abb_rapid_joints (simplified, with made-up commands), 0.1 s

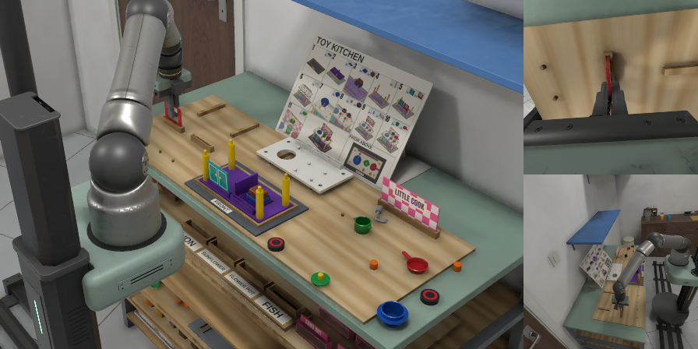R joints -45 58 6 70 -6 52 141, 474 484 56, 0 0 -100, 100 1 0, 3. Torso joints 549. Base. Camera -540 -1154 1094, 53 65 -55, 77 -64 0
MoveAbsJ [-44.9,57.7,5.7,70.2,-6.1,52.1,141.3], v10, fine, tool0;
g_MoveTo 2.9;
Set_torso [548.6];
Set_base [0.0,0.0,0.0];

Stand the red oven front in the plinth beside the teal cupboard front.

MoveAbsJ [-44.9,56.8,5.7,70.5,-6.0,52.7,141.3], v40, fine, tool0;
g_MoveTo 0.0;
Set_base [0.0,0.1,0.0];
